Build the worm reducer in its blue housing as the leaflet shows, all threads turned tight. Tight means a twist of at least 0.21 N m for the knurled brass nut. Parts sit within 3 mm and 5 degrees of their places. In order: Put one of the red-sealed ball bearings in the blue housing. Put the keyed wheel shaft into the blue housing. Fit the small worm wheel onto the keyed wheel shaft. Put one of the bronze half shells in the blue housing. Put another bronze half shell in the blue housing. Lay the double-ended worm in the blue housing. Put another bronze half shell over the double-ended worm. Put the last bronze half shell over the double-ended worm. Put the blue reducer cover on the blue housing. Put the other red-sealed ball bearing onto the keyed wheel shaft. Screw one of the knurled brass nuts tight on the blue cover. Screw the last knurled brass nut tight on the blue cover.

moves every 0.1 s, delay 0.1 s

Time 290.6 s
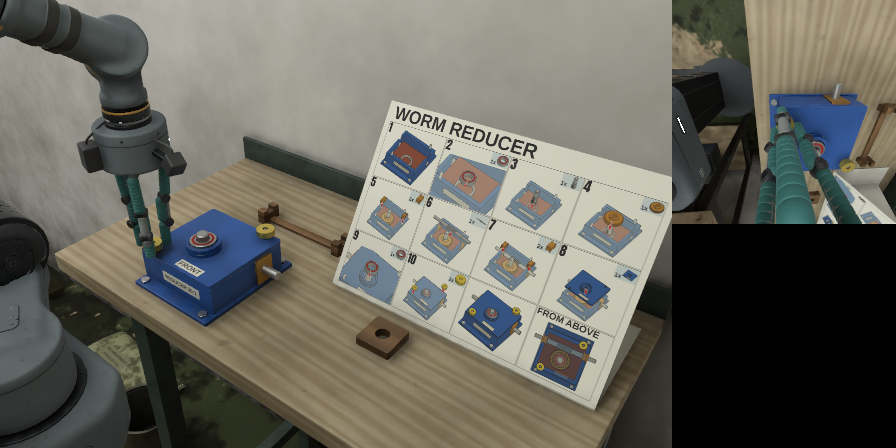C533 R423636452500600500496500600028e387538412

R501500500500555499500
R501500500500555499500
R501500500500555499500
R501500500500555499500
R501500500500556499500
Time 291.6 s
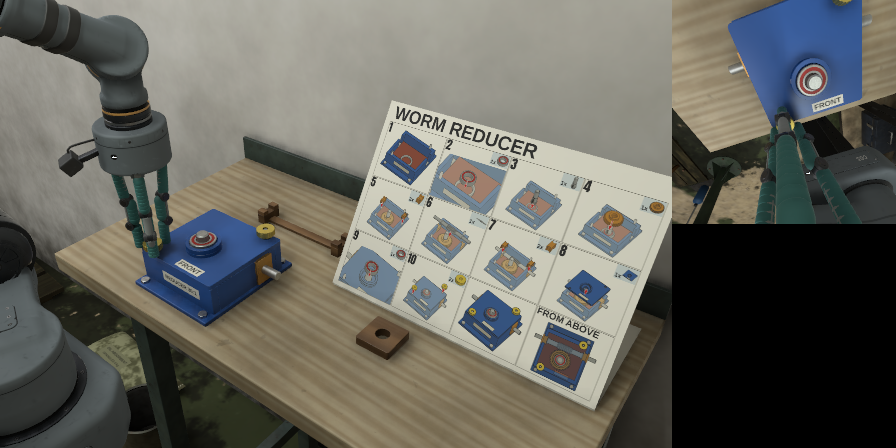C533 R423636452500600500590500455028e386538413

R501500500500556499500
R501500500500556499500
R501500500500555499500
R501500500500555499500
R501500500500556499500
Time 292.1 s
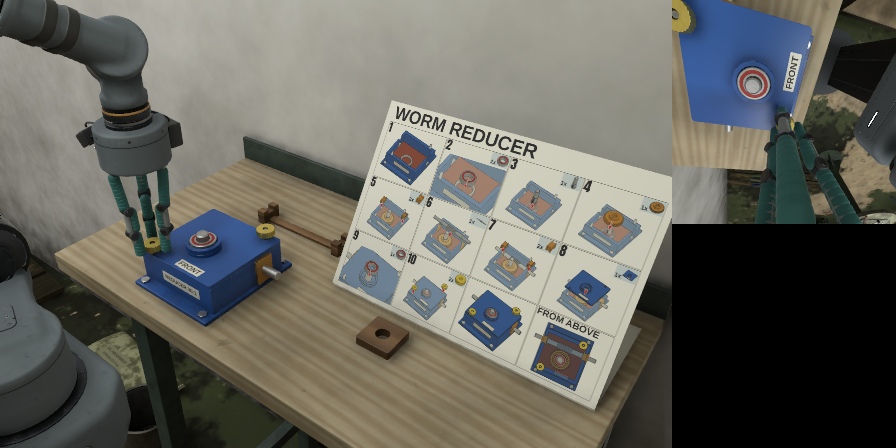C533 R423636452500600500507500400028e386538413

R501500501500556499500
R501500501499556499500
R501500501499555499500
R501500501500555499500
R501500500500556499500
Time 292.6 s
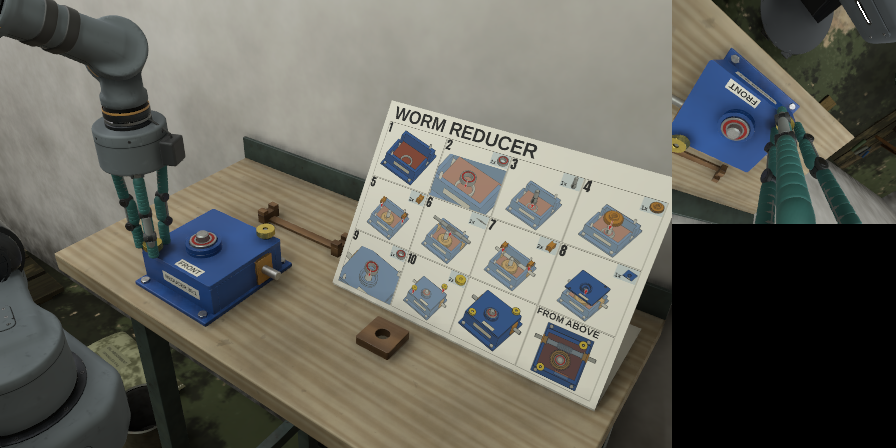C533 R423636452500600500417500444028e386538413

R501500501500556499500
R501500501500556499500
R501500501500556499500
R501500500500552499510
R501500500500533499508
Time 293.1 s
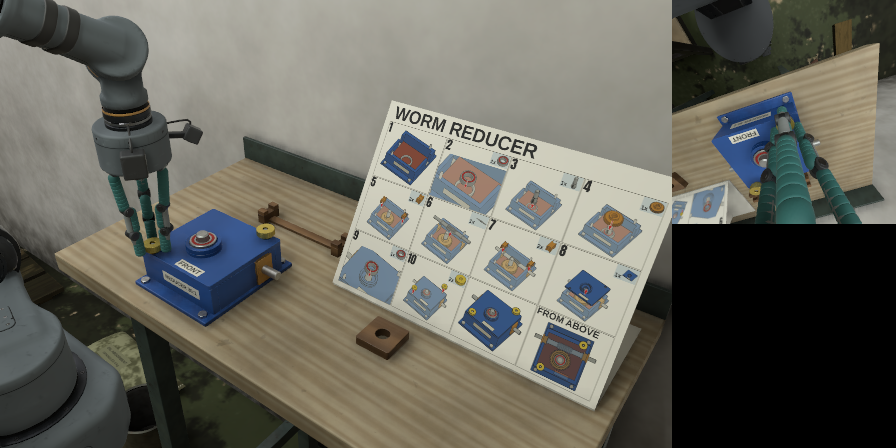C533 R423636452500600500410500544028e385538413

R501500501500510499500
R500500500499482500500
R499500500499459500500
R499500500500449500500
R499500500500447501500e498502500
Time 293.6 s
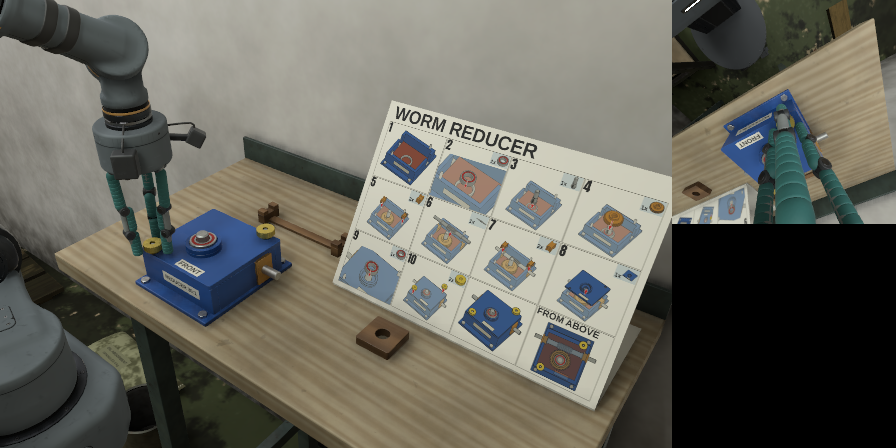C533 R424636452501600499403501525037e385538413

R500500500500448501500
R500500499500448500500
R501500500500447500500
R500500500500448500500
R500500500500448500500
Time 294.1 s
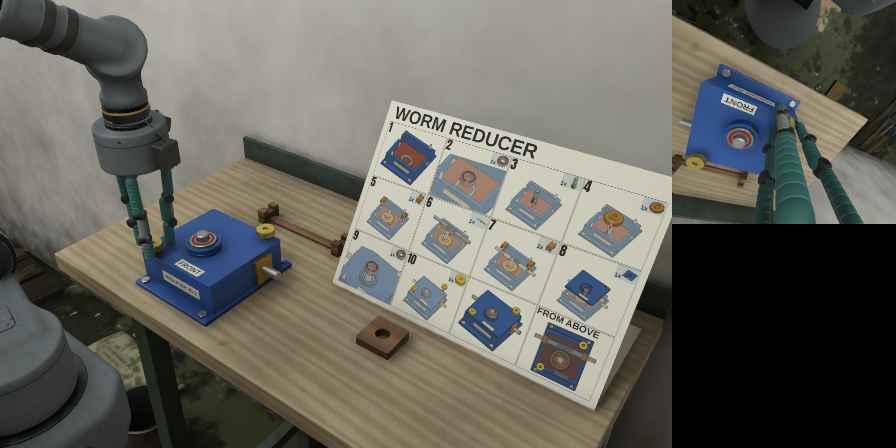C533 R424636452500600500426500433037e385539413

R500500500500447500500
R500500500499448501500
R500500500499448501500
R500500500500448500500
R500500500500448500500
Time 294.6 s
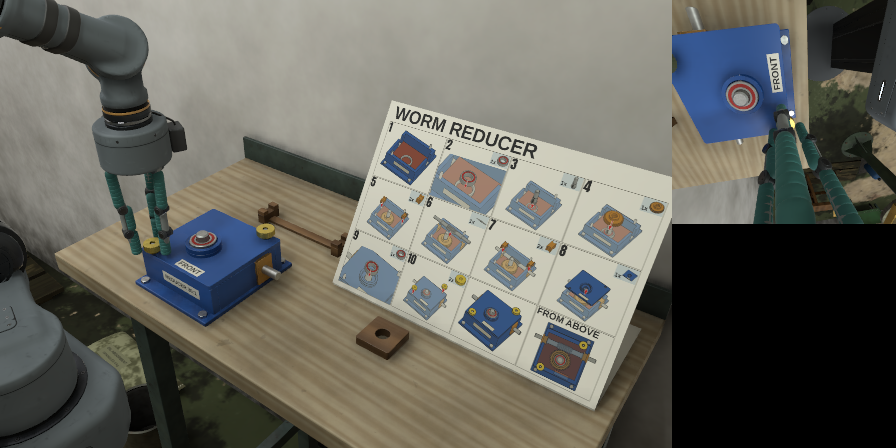C533 R424636452500600499515499401037e386538413

R500500500500448501500e499500502
R500500500500448501500
R499500499500448500500
R501500500500447500500
R501501500499447500500
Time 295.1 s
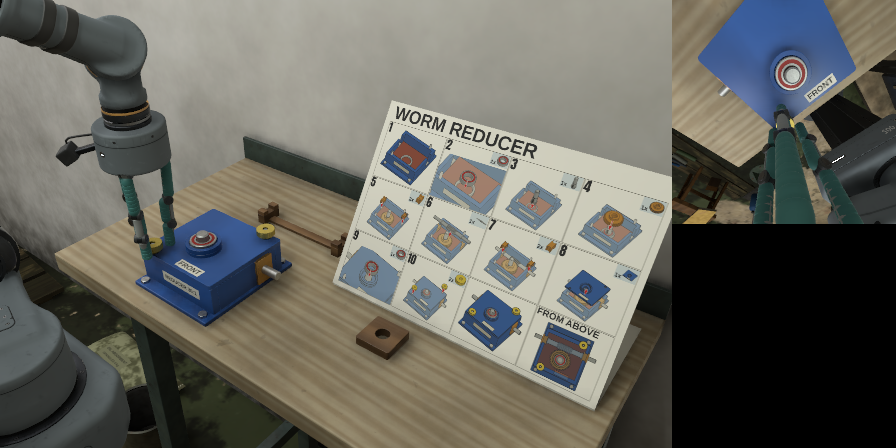C533 R423636452500600500590500457037e385538413

R500500500499448500500
R499500500500448500500
R500500500500448501500
R501500500500448501500
R500500500500448500500
